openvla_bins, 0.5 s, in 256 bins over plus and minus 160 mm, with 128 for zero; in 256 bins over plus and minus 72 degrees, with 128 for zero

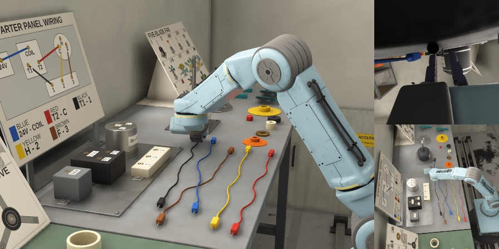R 42 28 1485, 16 32 93, -98 -6 19, 22. Base. Camera 481, 0 -96 -29

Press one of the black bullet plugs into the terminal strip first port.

128 131 130 129 128 128 0 128 128 128
